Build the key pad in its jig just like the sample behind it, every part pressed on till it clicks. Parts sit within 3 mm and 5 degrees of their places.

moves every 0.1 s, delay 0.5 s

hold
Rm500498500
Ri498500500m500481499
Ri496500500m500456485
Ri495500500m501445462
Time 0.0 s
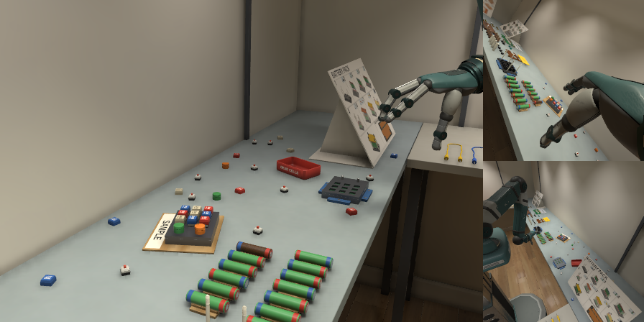C518 R577550448454588487414452485096t515488623i521606624m504606625e595434456

Rm502460457
Ri498500500m502483470
hold
Rm500499494
Rm500500495
B500500503
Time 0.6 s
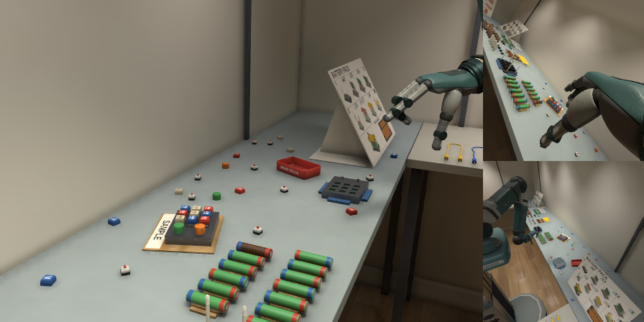C518 R576550448454588487414452485073t515488623i516604624m505547591e595434456

B500500509
B500500519
B500500529
B500500539
R500500499 B500500547
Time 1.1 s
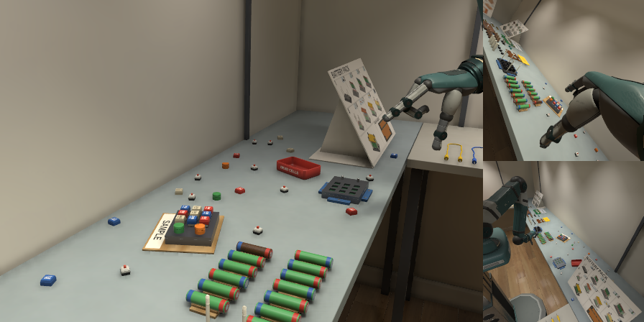C518 R577550447454588487414452484072t515488623i516605624m506543575e595434456

B500500555
B500500561
B500500567
R501500500 B500500572
B500500576
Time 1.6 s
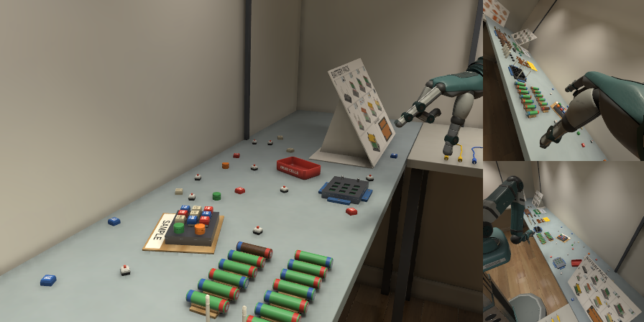C518 R579550435456588482416452474072t515488623i516605624m506543574e597434445

B500500579
R500500500500500500500 B500500581
B500500582
B500500581
B500500579
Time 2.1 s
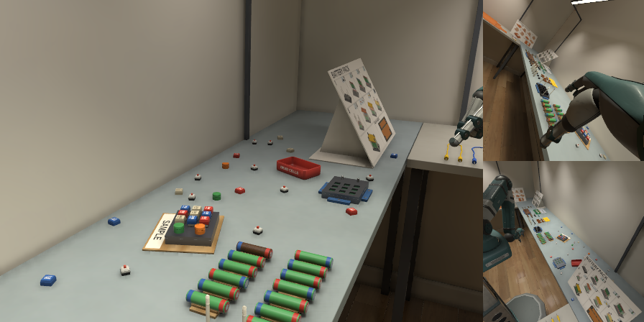C518 R591550409462588471425452454072t515488623i516605624m506543574e605435423

B500500577
B500500573
B500500568
B500500561
B500500555
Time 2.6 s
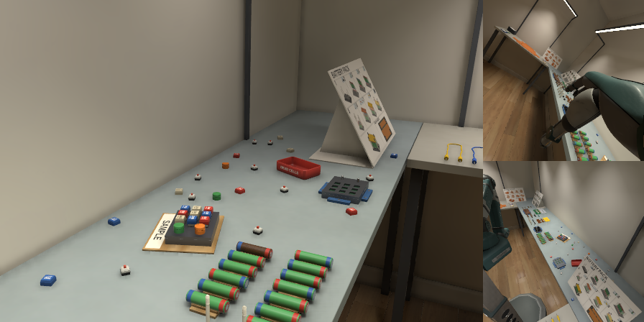C518 R613550383472588461443452433072t515488623i516605624m506543574e622435401

B500500547
B500500539
B500500530
B500500521
R499499501 B500500511
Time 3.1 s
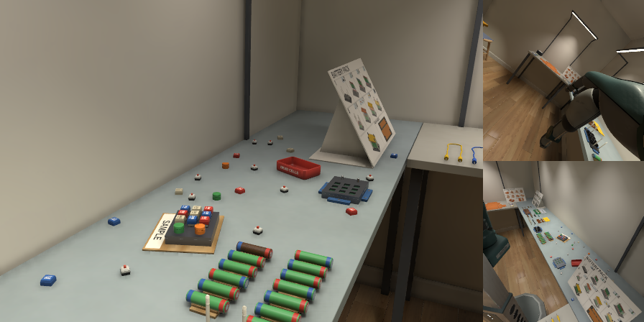C518 R636550368483588455461452421072t515488623i516605624m506543574e640435388

B503500503
R499500500 B511500499
B522500499
B534500499
B544500500
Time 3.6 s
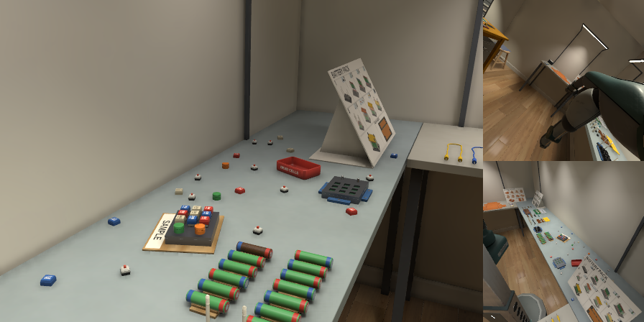C518 R646550364487588454469452418072t515488623i516605624m506543574e648434384

B552500500
B559500500
B564500500
B566500500
B566500500
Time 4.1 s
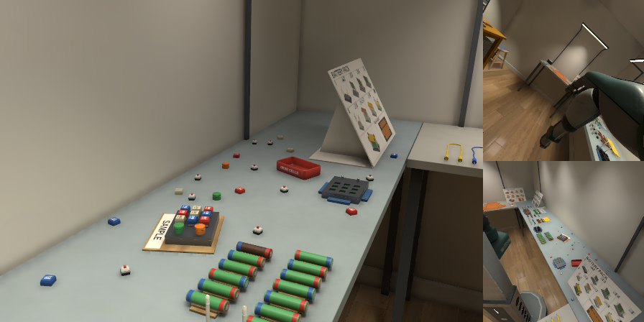C518 R634550356487588454469452418072t515488623i516605624m506543574e637434376

B563500499
B559500499
B553500500
B545500500
B535500500
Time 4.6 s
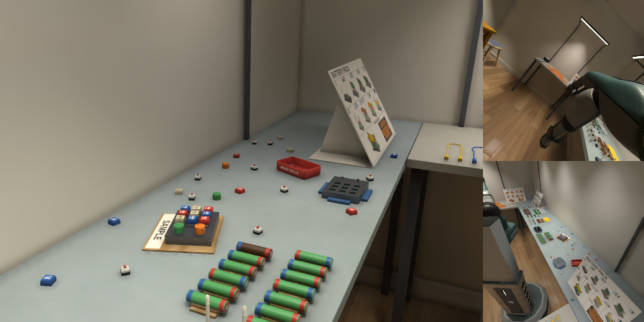C518 R606550336487588454469452418072t515488623i516605624m506543574e609434356

B524500500
B512500500
B503500497
B500500491
B500500481
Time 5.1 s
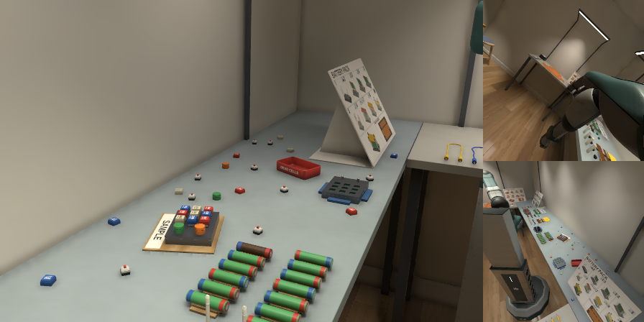C518 R584550320487588454469452418072t515488623i516605624m506543574e587434341

B500500471
R498500500 B500500461
R499500501500500500500 B500500453
B500500446
B500500439
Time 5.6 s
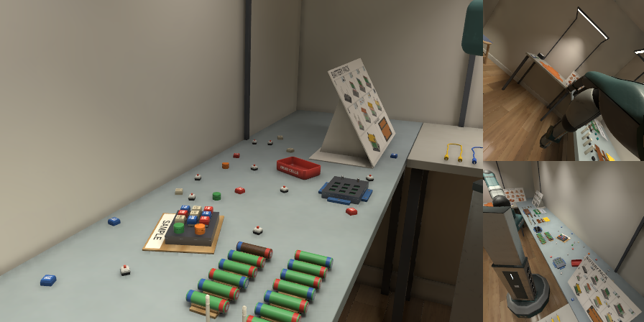C518 R578550321485588454466452419072t515488623i516606624m506543574e582434340

B500500433
B500500428
R500499501 B500500425
B500500421
B500500418
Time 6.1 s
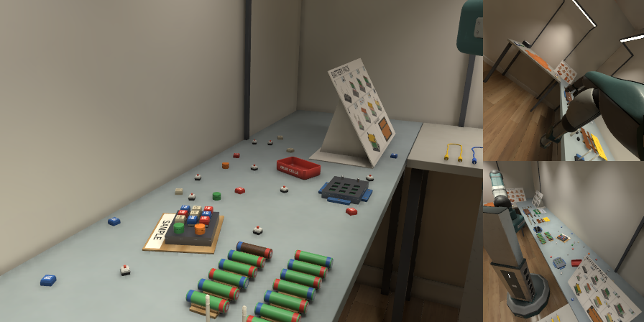C518 R561550330478588458452452426072t515488623i516606624m506543574e568434349

B500500418
B500500419
B500500421
B500500423
B500500427
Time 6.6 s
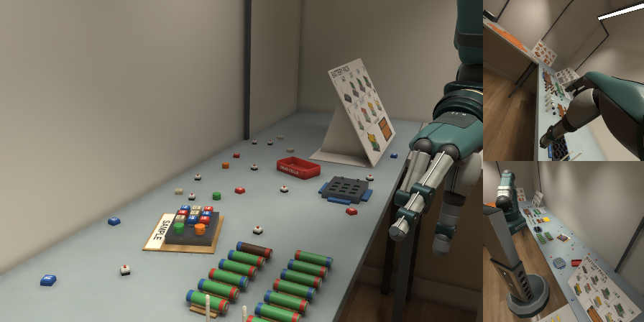C518 R537550351466588466433452443072t515488623i516606624m506543574e549434367

B500500431
B500500437
B500500445
R500500500 B500500453
B500500461
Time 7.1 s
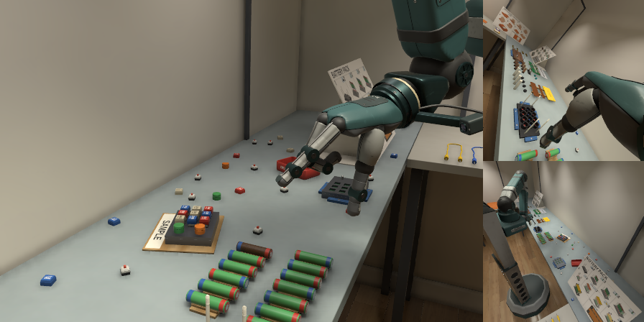C518 R519550381457588478419452467072t515488623i516606624m506543574e537434391

B500500469
R500500500 B500500478
B500500488
R500500499
hold
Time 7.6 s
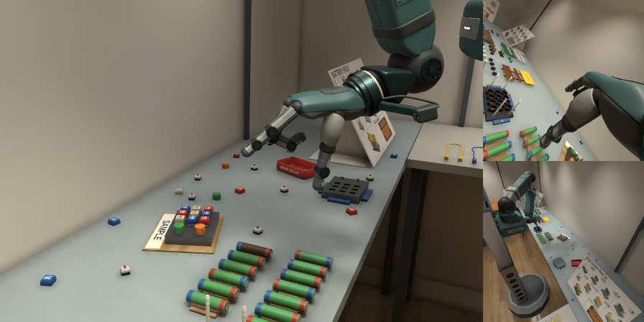C518 R513550400454588486414452482072t515488623i516606624m506543574e532434408

hold
hold
R494497509499504499500t500504501i500496501
R487494519497508498500t500512501i500489501
R480490528495512497500t500512501i500487501
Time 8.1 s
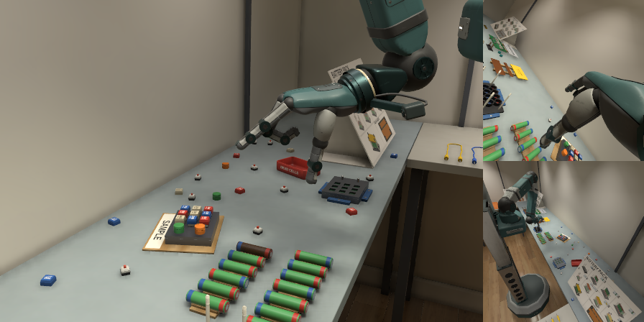C518 R513550404454588488413452485072t515488623i516606624m506543574e532434412

R475488535494514497500t500513500i500487500
R472485541494515497500t500512500i500487500
R471484545494516497500t500513500i500487500
R472484548493517497500t500513500i500487500
R474484551493517498500t500511500i500488500
R476484553494516498500t500509500i500494500
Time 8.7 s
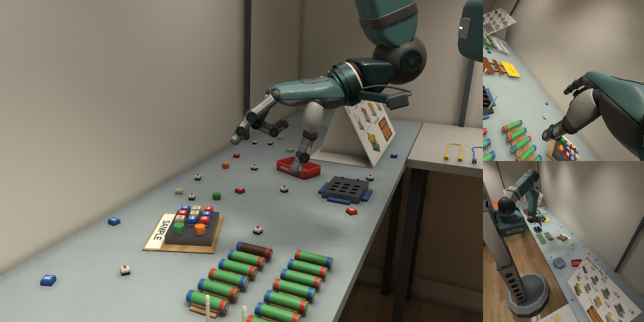C518 R506547412455589489411455499053t515500624i516593625m506543574e534427422

R478484554494516498500t500508500i500496500
R480484555494515499500t500499500
R482484556494515499500t500503499i500492499m500500497
R485485557494515499500t500501500i500499500m500501500
R488485558494515500500t500506499i500497499m500500499
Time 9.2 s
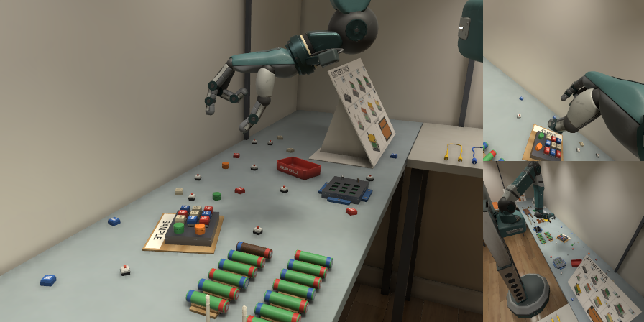C518 R492539437456589490413461531025t515518624i516573625m506543574e543415438

R490485559494515500500t500501500i500501500m500500502
R492485560494515500500t500503499i500496499m500500499
R496485560495514500500t500501500i500501500m500500501
R498485561495514500500t500504500i500497500m500500498
R501486561495514501500t500504500i500497500m500500497
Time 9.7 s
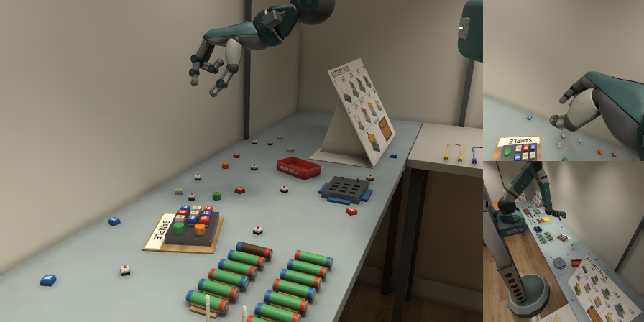C518 R481530469455589492427469561017t515524624i516568625m506544573e551409449

R503486561495514501500t500498501i500503501m500500501
R506486561495514501500i499504501
R508486561495513501500
R511486561496513501500
R514487560496513502500
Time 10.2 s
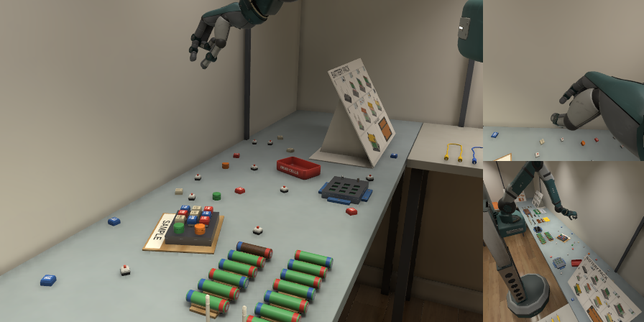C518 R478523497454588493444477580012t515528624i516566625m506544572e558407459

R516487560495513502500
R518487560495513502500
R521486559496513502500
R523487558496512502500
R525487558496512502500
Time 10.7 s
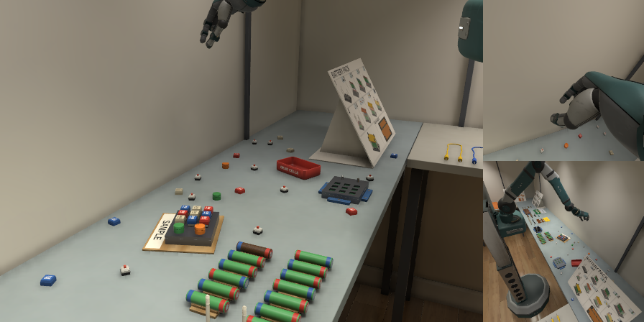C518 R481515529450587497466484593016t515525625i515569626m506543574e563409469

R527487556496512502500
R528488553497512502500
R528489549497511502500
R526490542498509502500
R523491535498508502500
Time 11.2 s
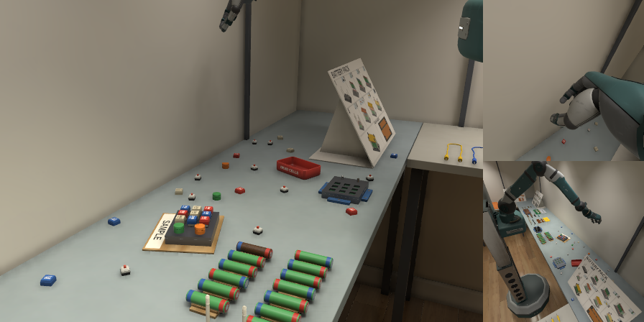C518 R491508560447585501490492599016t515525625i515569626m506543574e568413479

R519493527499506502500
R515495521499505501500
R509498512
R504499505500501500500
hold
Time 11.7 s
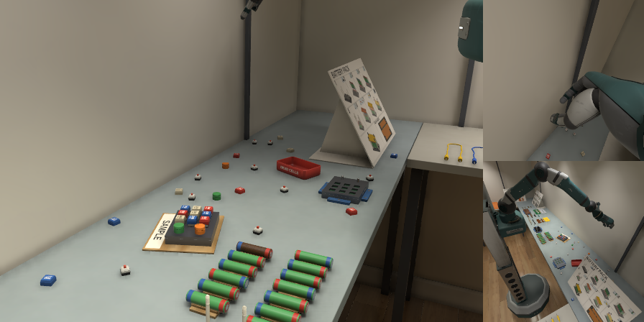C518 R505502586445583507510498600016t515525625i515569626m506543574e573418488

hold
hold
hold
R500501500
R500503500e500503500
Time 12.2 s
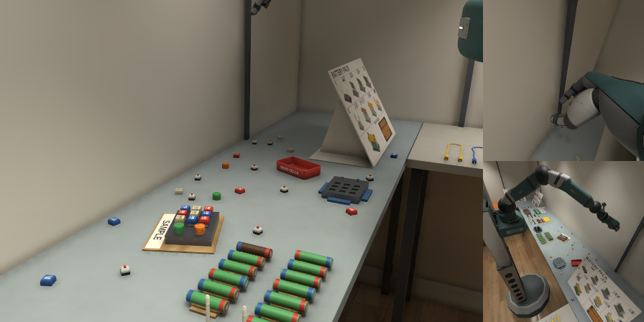C518 R510500594444582509516500599016t515525625i515569626m506543574e575420490

R500507500e500507500
R500510500e500511500
R500513500e500514499
R500517499e500517499
R500520499e500520500
R499523500e500522501
R500526500e499523502
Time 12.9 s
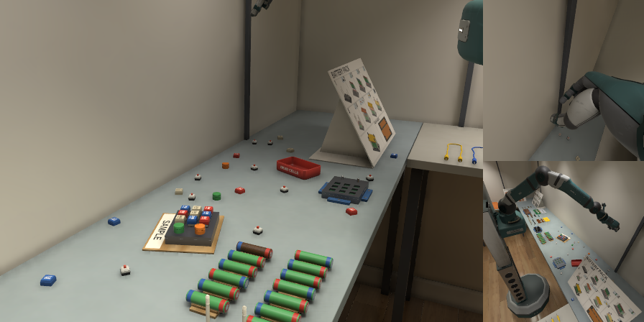C518 R510502594444582509516500599016t515525625i515569626m506543574e575423490

R500525500e499522501
R500521500e500521500
R500520500e500521500
R500521500e500521500
R500520500e500520500
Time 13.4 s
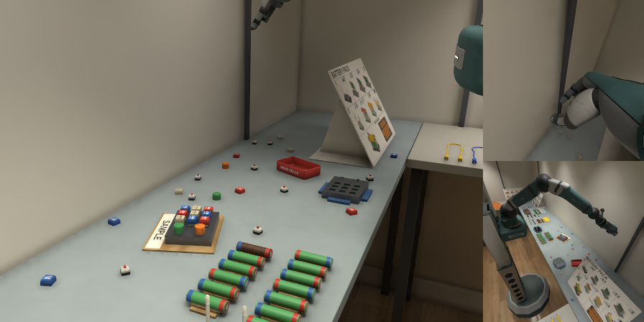C518 R510515594444582509516500599016t515525625i515569626m506543574e575434490

R500520500e500520500
R500519500e500520500
R500519500e500520500
R500520500e500520500
R500520500e500520500
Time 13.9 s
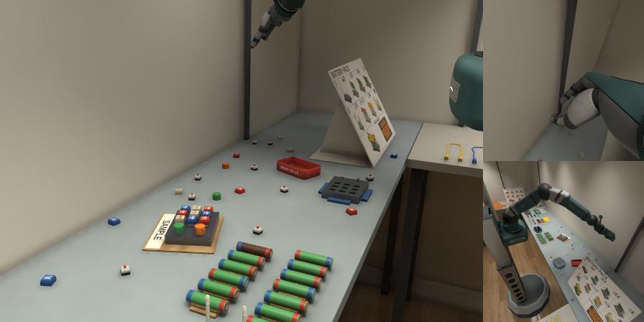C518 R510525594444582509516500599016t515525625i515569626m506543574e575445490

R500520500e500520500
R500519500e500520500
R500520500e500520500
R500519500e500519500
R500519500e500519500
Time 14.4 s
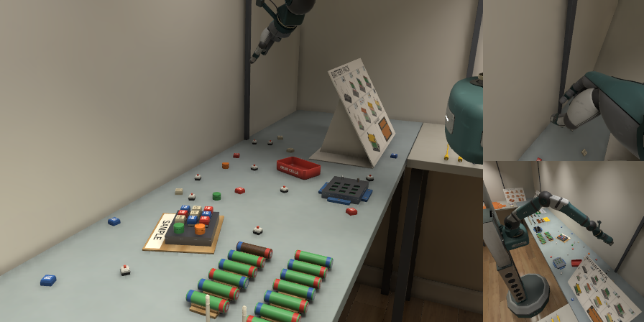C518 R510536594444582509516500599016t515525625i515569626m506543574e575456490

R500519500e500519500
R500519500e500519500
R500518500e500519499
R500519500e500520499
R500521500e500521500
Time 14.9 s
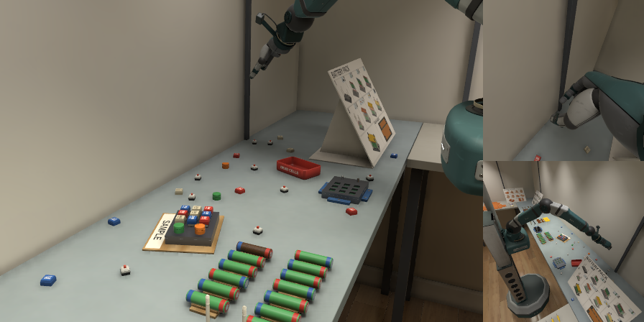C518 R510547594444582509516500599016t515525625i515569626m506543574e575467490

R500521500e500520500
R500519500e500519500
R500519499e500519500
R500519499e500519499
R500519500e500520500
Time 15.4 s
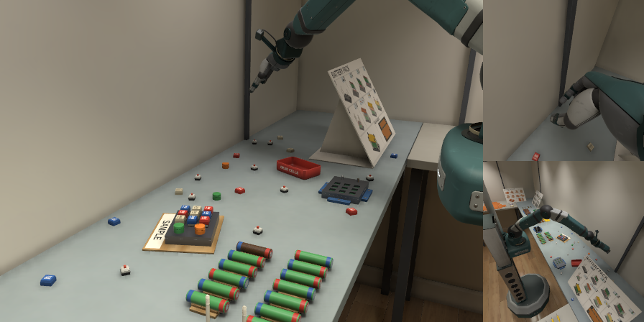C518 R510557594444582509516500599016t515525625i515569626m506543574e575478490

R500521500e500521500
R500522500e500522500
R500521500e500521500
R500521500e500521500
R501520500e500520500
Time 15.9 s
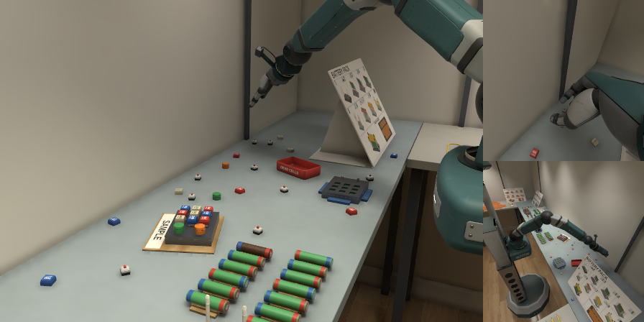C518 R510568593444582509516500599016t515525625i515569626m506543574e575488490

R500520500e500520500
R500519500e500520500
R500518500e500520499
R500514500e501518498
R500510500e501513499
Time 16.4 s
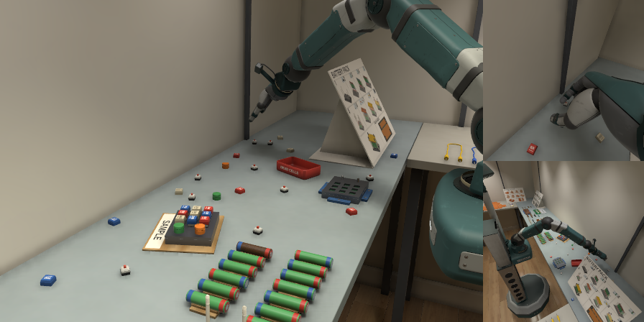C518 R510581593444582509516500599016t515525625i515569626m506543574e575500490

R500507500e500508500
hold
hold
hold
hold
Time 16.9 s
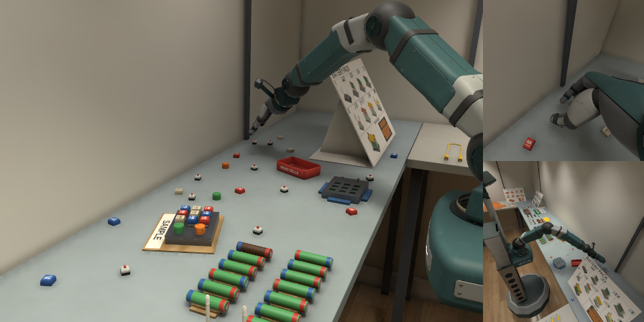C518 R510589594444582509516500599016t515525625i515569626m506543574e575509490

R501500509500501500500
R502499520500502500500
R503500532500503500500
R504502539500503500500
R505509540500503500500
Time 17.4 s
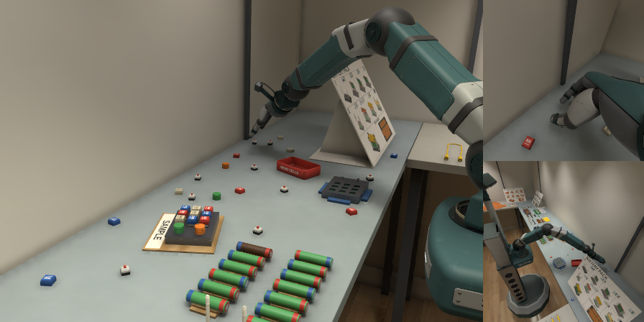C518 R510590594444582509516500599016t515525625i515569626m506543574e575510490

R505516536501503500500
R503522522
R502525510
R501521503
R501516501
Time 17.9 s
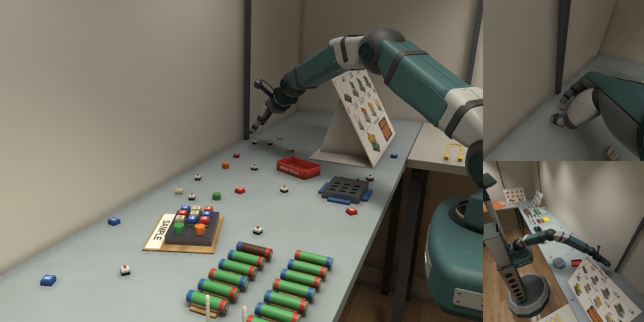C518 R512592612445583511520501598016t515525625i515569626m506543574e574525499

R501508500
hold
hold
Rt499500500
hold
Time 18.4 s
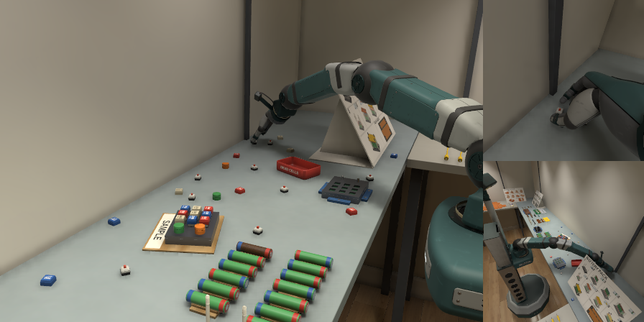C518 R512602617445582512521500598016t516525625i515569626m506543574e573538503

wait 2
R501501501
Rt498500499
R500501500t498500499
hold
Rt499502500i500496499
Rt500502500m500500498
hold
Rm500500497
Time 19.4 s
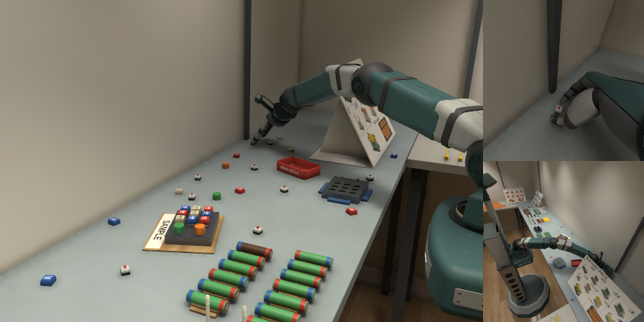C518 R513602617445582513522500598016t515525624i515569626m506543574e574539504

hold
R500500500t500501500
hold
Rt500501500
hold
Rt500501500
hold
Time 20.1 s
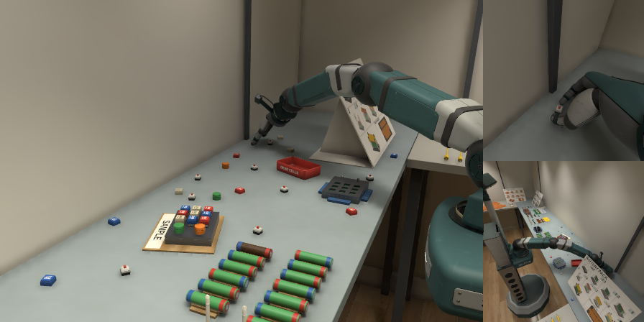C518 R513603616445582512521500598012t516527624i515565625m507543571e574538503

hold
Ri500499500
hold
Rt500501500
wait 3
Ri500499500
hold
Rt500501500
hold
hold
Ri500499500
hold
Rt499503501i500498501m500500504
Ri500497501
Rt499504500i500496500
Rt499502499i500498499
Rt500504499i501497499m500500499
hold
R500499500t500501500i500501500
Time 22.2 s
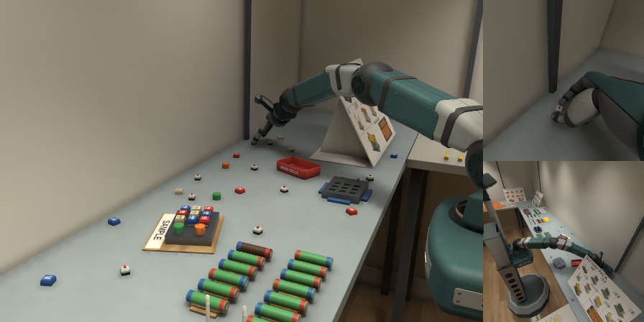C518 R513602616445582512521500598007t516531625i515562626m507543573e574538503

Rt500501500i500499500
Rm500500499
Rt500502499m500500498
Rt500503499i500498499
Rm500500498
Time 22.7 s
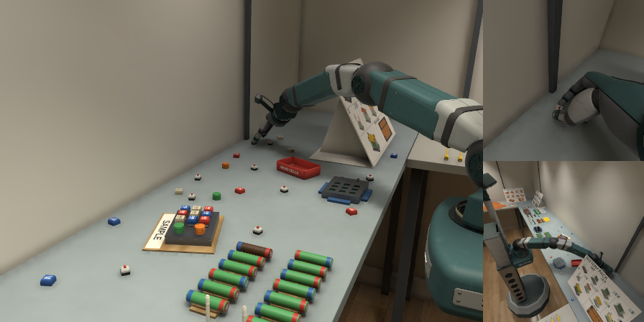C518 R513602616445582512521500598003t516533624i516560625m507543573e574538503

hold
Ri500498500
hold
hold
R499499500
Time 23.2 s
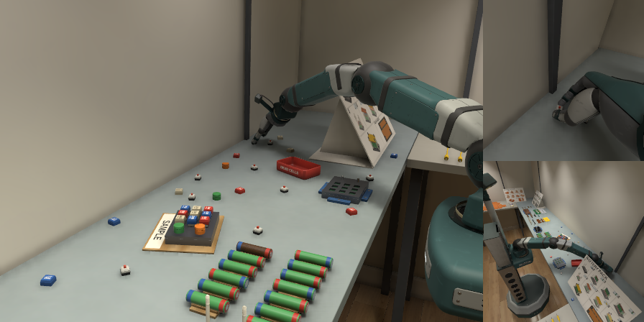C518 R513602616445582512521500598003t516534624i516560625m507543571e574538503

hold
hold
R500502500
R501501500
R501492499
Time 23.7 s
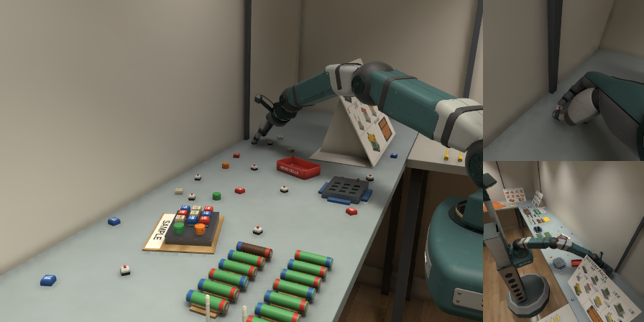C518 R513602617445582512521500598003t516534624i516560625m507543570e574538503

R501481497
R502475484
R503475469500499500500
R505482452500498500500
R507492441499497500500
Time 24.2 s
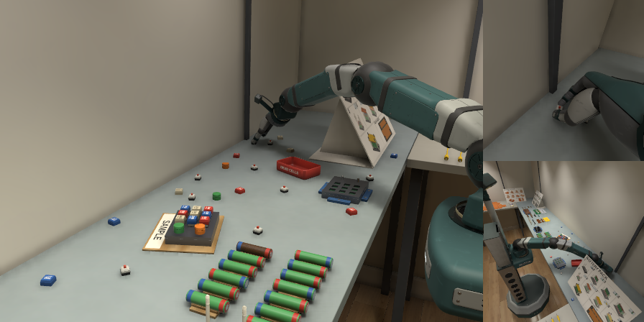C518 R513601616445582512521500598003t516534624i516560625m507543570e574537503

R507498436499497500500
R507500435499496500500
R507501436499496499500
R506501436499495499500
R505501436499495500500
